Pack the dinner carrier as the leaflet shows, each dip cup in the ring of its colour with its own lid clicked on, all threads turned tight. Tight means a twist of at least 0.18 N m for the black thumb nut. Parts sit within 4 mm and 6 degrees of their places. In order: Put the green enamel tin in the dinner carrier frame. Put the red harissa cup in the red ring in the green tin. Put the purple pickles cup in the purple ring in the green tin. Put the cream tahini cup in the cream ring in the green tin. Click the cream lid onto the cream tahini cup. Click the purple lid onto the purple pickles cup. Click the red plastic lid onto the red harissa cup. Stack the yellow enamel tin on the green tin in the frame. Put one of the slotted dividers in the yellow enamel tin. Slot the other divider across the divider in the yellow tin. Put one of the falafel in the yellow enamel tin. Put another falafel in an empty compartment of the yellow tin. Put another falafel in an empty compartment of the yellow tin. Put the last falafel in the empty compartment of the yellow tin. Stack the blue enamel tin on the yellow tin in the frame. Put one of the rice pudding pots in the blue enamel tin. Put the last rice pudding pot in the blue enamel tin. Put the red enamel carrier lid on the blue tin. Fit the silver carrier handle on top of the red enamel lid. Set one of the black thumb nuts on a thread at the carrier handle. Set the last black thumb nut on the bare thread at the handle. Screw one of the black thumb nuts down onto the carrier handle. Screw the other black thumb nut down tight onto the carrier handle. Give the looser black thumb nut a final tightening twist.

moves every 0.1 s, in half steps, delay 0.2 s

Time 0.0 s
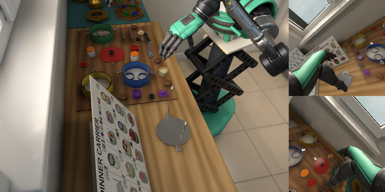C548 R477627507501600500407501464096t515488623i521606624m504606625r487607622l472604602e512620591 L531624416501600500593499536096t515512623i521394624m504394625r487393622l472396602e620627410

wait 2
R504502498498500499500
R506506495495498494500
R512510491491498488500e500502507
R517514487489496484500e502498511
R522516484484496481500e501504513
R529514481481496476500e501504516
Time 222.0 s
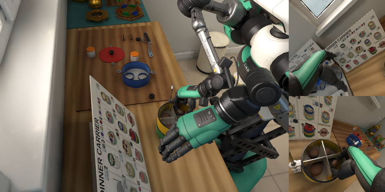C548 R543680393496600492417501555017t516525625i515569625m507545565r489542557l478541552e548599458 L529624322501600500598499519096t515512623i521394624m504394625r487393622l472396602e616625300

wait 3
R500500500500500500500
Rt498506498i502493499
hold
hold
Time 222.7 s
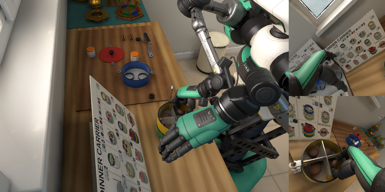C548 R542680393496600493417501556017t515525625i515569625m507545565r489542557l478541552e548599458 L529624323501600500598499519096t515512623i521394624m504394625r487393622l472396602e616626300

R502500501t499505499i501495499
R502502501t500501500i500499500
R502502501499498502500t500499500i500501500
Rt500499500i500502500
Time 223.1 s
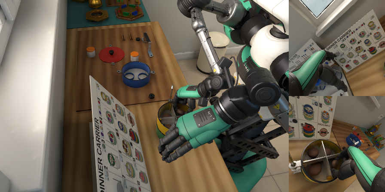C548 R542680393496600493417501556017t515525624i515569625m507545565r489542557l478541552e548599458 L529624323501600499598499519096t515512623i521394624m504394625r487393622l472396602e616625300

R502502501500498500500t500497500i500503500
R502498501
R502478501t499496500i500504500
R502450501t498495500i499505500
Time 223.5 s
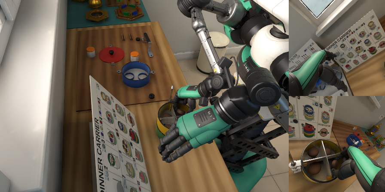C548 R542680393496600492417501555018t516524625i515569625m507545565r489542557l478541552e548599459 L529624323501600500598499519096t515512623i521394624m504394625r487393622l472396602e616625300

R502416501
R500398503i500500499m500499504r500498502l500499502
R499388502t500500499i500499500m500499506r500499504l500500503e519454524
R495392504500498500500t500501500m500500506l500500504e521454525
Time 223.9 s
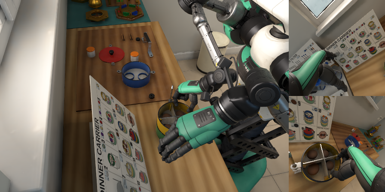C548 R543672393496600492417501555024t515520625i515574626m506545565r489542557l478541552e549596461 L529624322501600500598499519096t515512623i521394624m504394625r487393622l472396602e616626300

R479408515503486500500m500500505r500500502l500500503
R463432530503474500500m500500504r500500502
R448464541504466498500l500500502
R442490544504462498500r500500502
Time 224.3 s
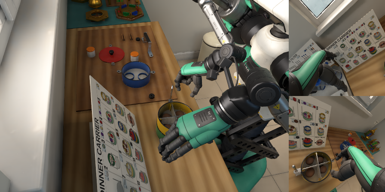C548 R541651394496600493415501552023t515521624i515573625m507544571r490541561l478541556e552587467 L529624322501600500598499519096t515512623i521394624m504394625r487393622l472396602e616625300

R440506548506460499500r500500502
R441510546506460499500r500500502
R444522543504462501500r500500502l501499501
R449542539504464501500e494532562
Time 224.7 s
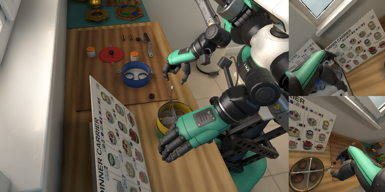C548 R530647402499600495404501529023t515521625i515573626m507544574r490541563l478541557e550589483 L529624323501600500598499519096t515512623i521394624m504394625r487393622l472396602e616625300

R464572528504476501500e490534537
R482592514503488500500r500499501e484536511
R496588502l501499501e484530498
R503566500
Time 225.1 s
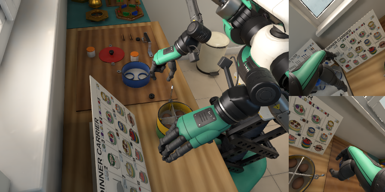C548 R520655410500600498400500506023t515521625i515573626m507544574r490541565l478540559e548595495 L529624323501600499598499519096t515512623i521394624m504394625r487393622l472396602e616626300

R503536500
hold
hold
hold
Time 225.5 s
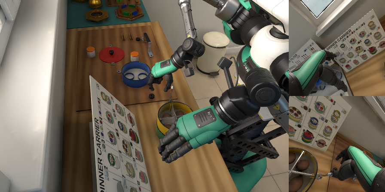C548 R520669410500600498400500505023t515521625i515573626m507544574r490540566l479539559e546600494 L529624322501600500598499519096t515512623i521394624m504394625r487393622l472396602e616626300

hold
R500500500
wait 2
Rt500494500i500505500
Rt500489500i500511500
Rt500484500i500515500
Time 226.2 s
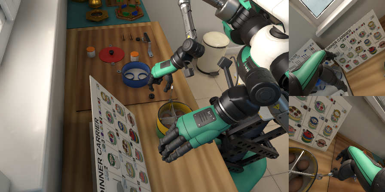C548 R520669410500600498400500505023t515521625i515573626m507544574r490540566l479539559e546600494 L529624323501600499598499519096t515512623i521394624m504394625r487393622l472396602e616626300

Rt500482500i500517500
Rt500482500i500515500
Rt500482498i500516498
Ri501511498
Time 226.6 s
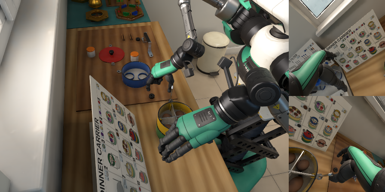C548 R520669410500600498400500505051t515502625i515592626m507544574r490540566l479539559e546600494 L529624323501600499598499519096t515512623i521394624m504394625r487393622l472396602e616626300

hold
hold
hold
hold
hold
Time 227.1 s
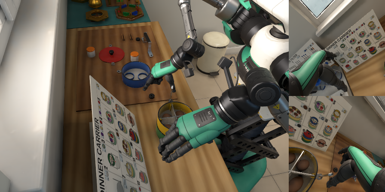C548 R520669410500600498400500505072t515488623i516605624m507544574r490540566l479539559e546600494 L529624323501600499598499519096t515512623i521394624m504394625r487393622l472396602e616626300

R500474500
R501446498
R505414494498504499500e516466505
R511406486499508494500e516464489
R522432464498518489500e508468459
R534476441497526480500
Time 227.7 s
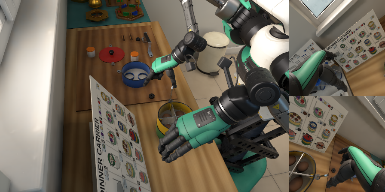C548 R520660410500600498400501505072t515488623i516605624m507544574r490540566l479539559e547597495 L529624323501600499598499519096t515512623i521394624m504394625r487393622l472396602e616626300

R541512428495532476500
R542526426495534476500
R541530431494534478500
R541530431491534478500e496520428
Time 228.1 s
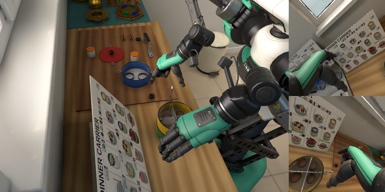C548 R526652400511599495403512521072t515488623i516605624m507544574r490540566l479539559e547593483 L529624322501600499598499519096t515512623i521394624m504394625r487393622l472396602e616625300

R543532432489532477500e500520433
R540534435490530480500
R529544454493522485500
R515552476496512492500
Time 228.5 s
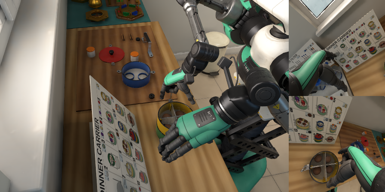C548 R535658385524596486414528542072t515488623i516605624m507544574r490540566l479539559e546597468 L529624323501600499598499519096t515512623i521394624m504394625r487393622l472396602e616625300

R506556492
R501554498498502499500
R500542500
R500530500
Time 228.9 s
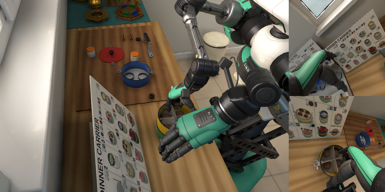C548 R540668379529593480421536550072t515488623i516605624m507544574r490540566l479539559e545603461 L529624322501600499598499519096t515512623i521394624m504394625r487393622l472396602e616625300

R500514500
hold
hold
hold
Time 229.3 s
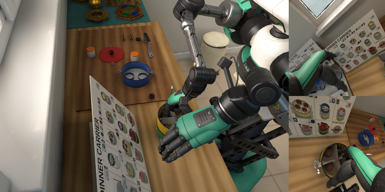C548 R539675379530593480421536550072t515488623i516605624m507544574r490540566l479539559e545606460 L529624322501600500598499519096t515512623i521394624m504394625r487393622l472396602e616625300

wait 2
R500500500
hold
R500502500
R502502501
R502504501
hold
R500502500
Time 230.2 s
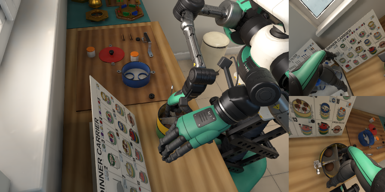C548 R540675379529593480421536550072t515488623i516606624m507544574r490540566l479539559e544606460 L529624322501600500598499519096t515512623i521394624m504394625r487393622l472396602e616625300

R500502500i499500500
hold
R500502503
R500502507
R498502509
R500502507
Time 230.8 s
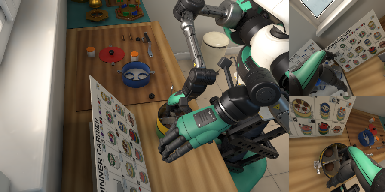C548 R539676379529594480421535550072t515488623i515605624m507544574r490540566l479539559e544607460 L529624322501600500598499519096t515512623i521394624m504394625r487393622l472396602e616625300

R501500506
Ri500501499
hold
hold
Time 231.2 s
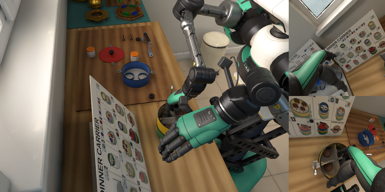C548 R539676380529594480421535550072t515488623i515605624m507544574r490540566l479539559e544606462 L529624323501600500598499519096t515512623i521394624m504394625r487393622l472396602e616626300

Ri500503499
hold
Ri500505498
R500502500
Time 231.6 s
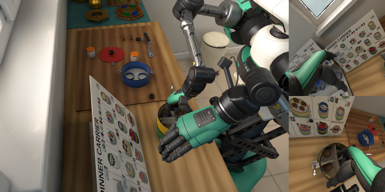C548 R539676380529593480421536550071t515488623i515603625m507544574r490540566l479539559e544606462 L529624323501600499598499519096t515512623i521394624m504394625r487393622l472396602e616625300

R500488500
R500464500i500504499
R500440500500496500500i500503499
R500428500500486500500i500501500
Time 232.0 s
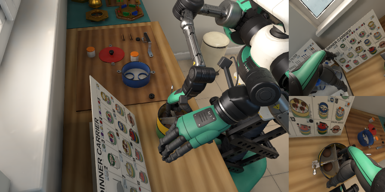C548 R539675380529593480421536550072t515488623i515604624m507544574r490540566l479539559e544606462 L529624323501600499598499519096t515512623i521394624m504394625r487393622l472396602e616626300

R501438498499474502500
R500468497500464500500
R500496497500460500500e498498509
R500508497500458500500
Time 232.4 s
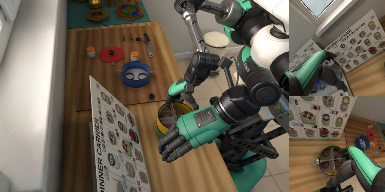C548 R540662380531594483415535540073t515488623i515606623m507544574r490540566l479539559e545602464 L529624323501600500598499519096t515512623i521394624m504394625r487393622l472396602e616625300

R500508497499458502500
R501508498499458502500
R500506497499458502500
R502508497500458500500
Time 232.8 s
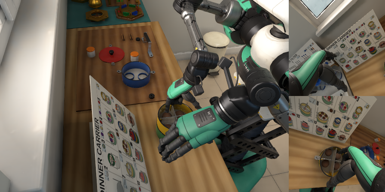C548 R539663380534594493407535514073t515488623i515606623m507544574r490540566l479539559e545602466 L529624322501600500598499519096t515512623i521394624m504394625r487393622l472396602e616625300

R501508496500458500500
R501508498500458500500e496506509
R501508498499458502500
R501508498499458502500
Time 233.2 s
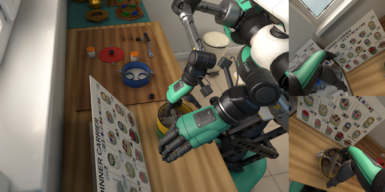C548 R540664379535594501407535490073t515488623i515606623m507544574r490540566l479539559e543605468 L529624323501600500598499519096t515512623i521394624m504394625r487393622l472396602e616625300

R502508497500462500500
R501508498500470500500
R501518498500480500500
R501536498
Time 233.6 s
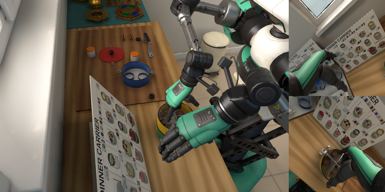C548 R540666379532594511413534464073t515488623i515606623m507544574r490540566l479539559e542607470 L529624323501600499598499519096t515512623i521394624m504394625r487393622l472396602e616625300

R502544501
R502538501
R500524500
R500512500
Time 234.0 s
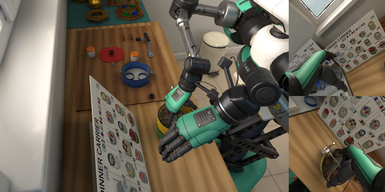C548 R540673379531594514417534456073t515488623i515606623m507544574r490540566l479539559e541610470 L529624322501600499598499519096t515512623i521394624m504394625r487393622l472396602e616625300

hold
hold
Ri500499500
hold
hold
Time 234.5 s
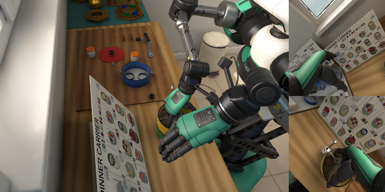C548 R540675379531594513417534456073t515488623i515606623m507544574r490540566l479539559e541612470 L529624323501600499598499519096t515512623i521394624m504394625r487393622l472396602e616625300

hold
hold
R500500500
R500502500i501500500
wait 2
R502502501i500498500
Ri500497501
Ri500495501
R503502502i500494502
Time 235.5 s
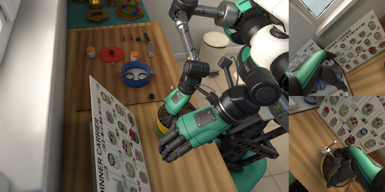C548 R540676379531594513417534456072t515488623i515605623m507544574r490540566l479539559e541612470 L529624323501600499598499519096t515512623i521394624m504394625r487393622l472396602e616625300

R505502504i500493502
R508502506i500493502
R508502506i500494502
R510502507i500494501
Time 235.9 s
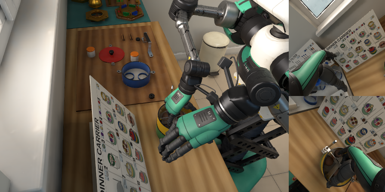C548 R540676379531594513417533456070t515488623i515601625m507544574r490540566l479539559e541612470 L529624323501600499598499519096t515512623i521394624m504394625r487393622l472396602e616625300

R508502506
hold
hold
R502500501
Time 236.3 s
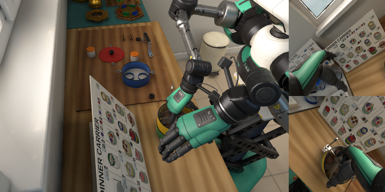C548 R542676381531594513417533456066t515487623i515594626m507544574r490540566l479539559e541612471 L529624323501600499598499519096t515512623i521394624m504394625r487393622l472396602e616625300

Ri501500501
hold
hold
Ri500501499
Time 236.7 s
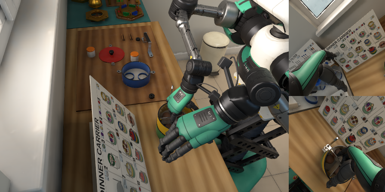C548 R542676381531594513417534456066t515487623i515593627m507544574r490540566l479539559e541612471 L529624323501600499598499519096t515512623i521394624m504394625r487393622l472396602e616625300

R500498500500500500500i500502499
R500488500i500503499
R500470500i500503499
R500446500i500508498
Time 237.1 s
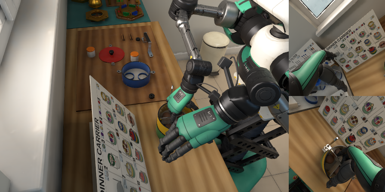C548 R542676381531594513417534456067t515487623i516594626m507544574r490540566l479539559e541612471 L529624323501600499598499519096t515512623i521394624m504394625r487393622l472396602e616625300

R504426501i499509498
R524444501i499508498
R553484499502498501500i500504499e506480495
R563518499
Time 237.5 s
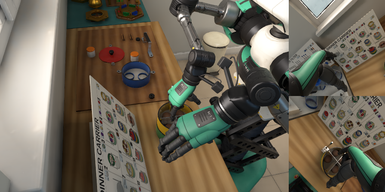C548 R543664381531594513417533456071t515487623i515603624m507544574r490540566l479539559e542608472 L529624323501600500598499519096t515512623i521394624m504394625r487393622l472396602e616625300

R551528498
R531536498
R513546499
R503544502
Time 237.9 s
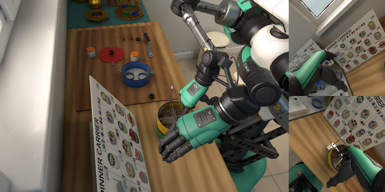C548 R553667381530594514417533456072t515488623i515606623m507544574r490540566l479539559e542606470 L529624322501600500598499519096t515512623i521394624m504394625r487393622l472396602e616625300

R499532502
R500518500
hold
hold
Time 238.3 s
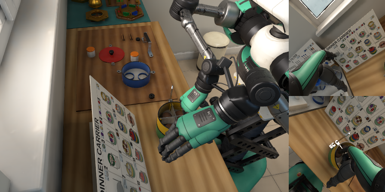C548 R554675381531594514417534456072t515488623i515606623m507544574r490540566l479539559e542610469 L529624323501600499598499519096t515512623i521394624m504394625r487393622l472396602e616626300

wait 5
R500500500
R500502500
hold
R502504501
hold
R500502500
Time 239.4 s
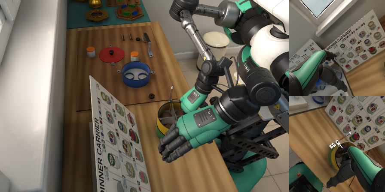C548 R554676381530594514417533456072t515488623i515606623m507544574r490540566l479539559e542610469 L529624323501600499598499519096t515512623i521394624m504394625r487393622l472396602e616625300

Ri500499500
R502500504
R504502508
R506502509i500498500
R504502508i500496501
R504502508i500494502
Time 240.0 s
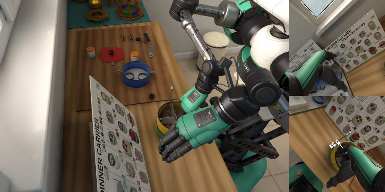C548 R554676381530594514417533456073t515488623i515606623m507544574r490540566l479539559e541610470 L529624322501600500598499519096t515512623i521394624m504394625r487393622l472396602e616626300

R504502508i500494502
R504502508i500493502
Ri500493502
Ri500493502
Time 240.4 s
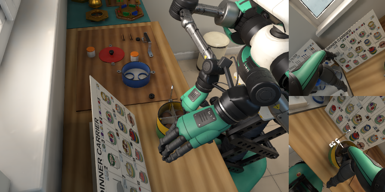C548 R555676383530594514417533456071t515488623i515602624m507544574r490540566l479539559e541610471 L529624323501600500598499519096t515512623i521394624m504394625r487393622l472396602e616625300

hold
hold
hold
hold
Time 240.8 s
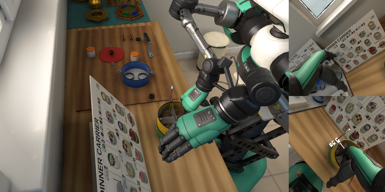C548 R555676383530594514417533456067t515488623i515595626m507544574r490540566l479539559e541610471 L529624323501600499598499519096t515512623i521394624m504394625r487393622l472396602e616625300

Ri500501499
Ri500502499
hold
Ri500502500
R500496500500500500500
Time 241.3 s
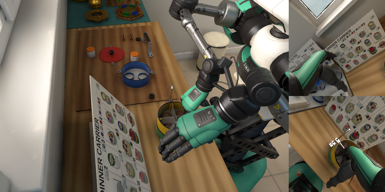C548 R555676383530594514417533456067t515487623i515595626m507544574r490540566l479539559e541610471 L529624323501600499598499519096t515512623i521394624m504394625r487393622l472396602e616626300

R500478500
R500454500501500498500i500503499
R499426502i500508498
R494408505i500509498
R474418528
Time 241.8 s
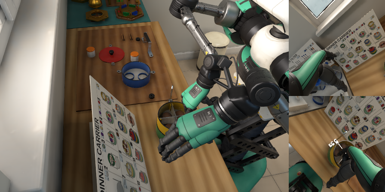C548 R555670383531594514417534456068t515487623i515597626m507544574r490540566l479539559e542609472 L529624322501600500598499519096t515512623i521394624m504394625r487393622l472396602e616626300

R452446554e503484564
R437478575e500500584
R432498582e502510586
R431510583e502520586
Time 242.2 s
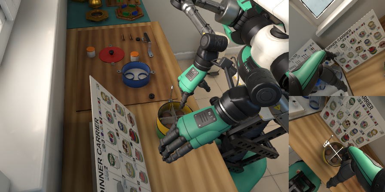C548 R550657388530594514417534456073t515487623i515606624m507544574r490540566l479539559e543604478 L529624322501600500598499519096t515512623i521394624m504394625r487393622l472396602e616625300

R432512579e507520578
R451524556
R475538531
R493530510
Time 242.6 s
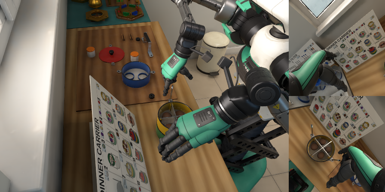C548 R535658406531594514417534456073t515487623i515606624m507544574r490540566l479539559e543607495 L529624323501600500598499519096t515512623i521394624m504394625r487393622l472396602e616626300

R499514502
hold
hold
hold
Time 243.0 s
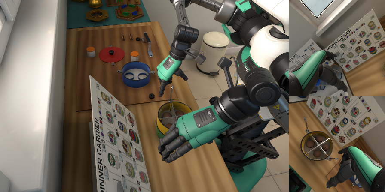C548 R533663408531594514417534456073t515487623i515606624m507544574r490540566l479539559e543610499 L529624322501600500598499519096t515512623i521394624m504394625r487393622l472396602e616626300

hold
R500500500
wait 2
R502482497
R504468488
R511474458
R519494430
